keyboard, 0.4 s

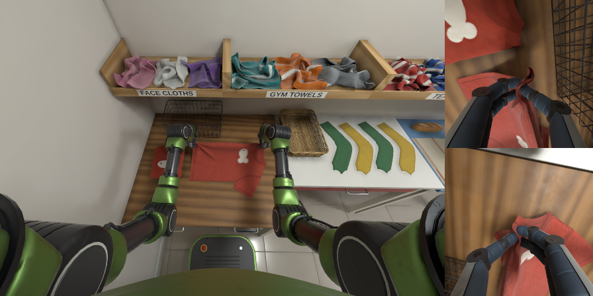R 222 788 531, 0 99 10, 27 10 -96, 0, tips 0 -10 145, 12 5 146, -12 6 146. L -165 788 534, 0 99 10, 33 -10 94, 0, tips 0 10 145, 12 -6 146, -12 -6 146. Base. Head 0 57. Camera 1679, 0 84 54, 100 0 0

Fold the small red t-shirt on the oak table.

R> r34 s1 i4 L> r35 i4
